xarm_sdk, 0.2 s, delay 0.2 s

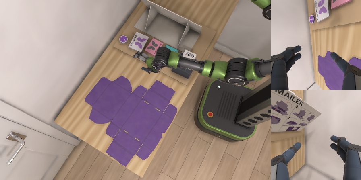R 648 -235 1180, 86 6 -51, 51 3 86, 80, tips 0 -49 146, 12 48 147, -12 48 147. L 764 241 976, 74 -19 -64, -59 26 -76, 79, tips 0 49 146, 12 -47 147, -12 -47 147. Base. Camera 559 787 2144, 13 -31 -94, -92 -38 0
right.set_servo_cartesian([648.0, -234.7, 1180.1, 120.9, -0.2, 93.8])
right.set_gripper_position(537)
right.move_thumb(0.0, -49.1, 145.8)
right.move_index(11.5, 47.6, 147.0)
right.move_middle(-11.5, 47.6, 147.0)
left.set_servo_cartesian([763.9, 241.0, 975.8, -130.0, 4.3, -108.3])
left.set_gripper_position(533)
left.move_thumb(0.0, 48.9, 145.8)
left.move_index(11.5, -47.3, 147.0)
left.move_middle(-11.5, -47.3, 147.0)
base.move(0.0, 0.0, 0.0)

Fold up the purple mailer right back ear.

right.set_servo_cartesian([648.0, -235.9, 1179.8, 121.0, -0.1, 93.8])
right.set_gripper_position(538)
right.move_thumb(0.0, -49.4, 145.8)
right.move_index(11.5, 48.9, 146.8)
right.move_middle(-11.5, 48.9, 146.8)
left.set_servo_cartesian([764.0, 240.0, 976.1, -130.0, 4.2, -108.3])
left.set_gripper_position(535)
left.move_thumb(0.0, 49.4, 146.1)
left.move_index(11.5, -47.7, 147.0)
left.move_middle(-11.5, -47.7, 147.0)
base.move(-2.6, 33.5, -0.4)
